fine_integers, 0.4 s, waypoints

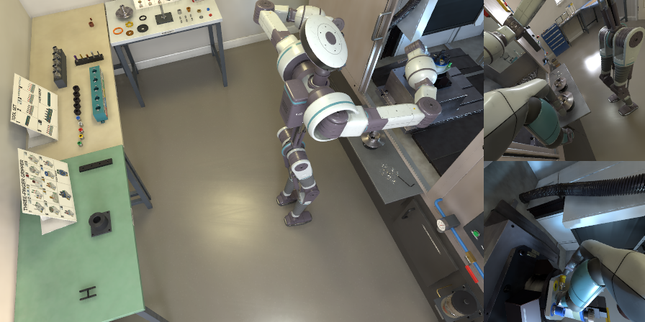R 833 195 287, 58 -34 -74, 50 87 0, 24, tips 21 27 153, 22 89 155, 9 54 93. L 372 419 214, 5 1 -100, -6 100 1, 19, tips 22 -31 153, 23 -85 155, 9 -55 93. Base. Camera -615 -1071 1805, 11 52 -84, 96 -28 -5
83259,19482,28710,6270,23388,-2418,2368,2116,2740,15301,2242,8854,15450,893,5442,9255,37161,41942,21362,-955,30906,151,1908,2185,-3054,15347,2254,-8542,15456,871,-5462,9270,0,0,0

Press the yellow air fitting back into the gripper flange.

82933,19951,30476,6681,23287,-2570,2447,2125,2728,15279,2239,8865,15448,892,5443,9268,37173,41951,21362,-962,31030,129,1831,2218,-3087,15340,2241,-8511,15449,863,-5467,9286,-72,1,2
